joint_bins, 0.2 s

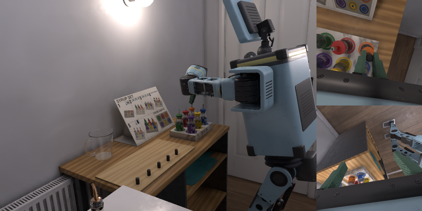R joints 145 93 -119 125 -73 93 129, 312 -394 1095, 2 25 -97, -100 8 0, 110. L joints 99 -6 -83 68 65 -91 -100, 538 -88 1044, 33 3 -95, 13 -99 1, 15. Torso joints 494. Base. Camera -428 1278 1470, 66 -71 -26, -74 -67 -5

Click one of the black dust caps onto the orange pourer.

128 128 128 128 128 128 128 255 126 128 127 128 127 129 128 0 128 128 128 128
